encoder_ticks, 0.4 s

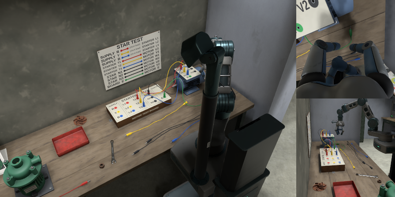R joints 54 -22 24 98 0 57 122, 493 -351 919, -1 0 -100, -90 -43 0, 0, tips 0 -34 157, 29 0 157, 0 -24 98, -28 0 157. Torso joints 571. Base. Camera -532 624 2006, 67 -32 -67, -49 -87 -7
2667,1799,2326,3168,2051,2701,3433,0,0,-34,157,29,0,157,0,-24,98,-28,0,157,571,0,0,2048

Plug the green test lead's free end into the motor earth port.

2642,1841,2372,3189,2056,2633,3608,0,0,-34,157,29,0,157,0,-24,98,-29,0,157,571,0,0,2048
